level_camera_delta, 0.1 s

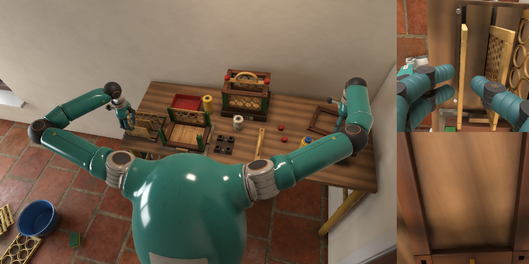R 517 1068 754, 0 100 -1, 52 0 85, 126, tips 0 -101 126, 12 102 129, -12 102 129. L -450 986 775, 0 100 1, 26 -1 97, 16, tips 0 17 145, 12 -16 147, -12 -16 147. Base. Camera 1106, -10 81 58, 99 13 0

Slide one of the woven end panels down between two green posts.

R500500500t500500500i500500500m500500500 L500512499500500500491t500495500i500505500m500505500 B500500500
